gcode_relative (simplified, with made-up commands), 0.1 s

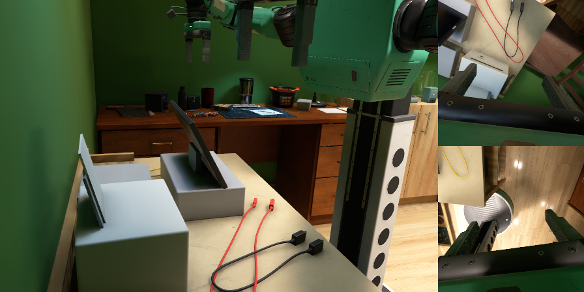R 345 -418 300, 2 8 -100, -3 -100 -8, 110. L 634 287 353, 0 0 -100, 0 100 0, 110. Camera 988 694 372, -53 -80 -28, -84 55 4

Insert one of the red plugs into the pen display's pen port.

T1 G91 G1 X8.2 Y13.3 Z-7.5 A1.6 B-0.2 C-0.8 S110.0
T2 G91 G1 X0.0 Y0.1 Z0.0
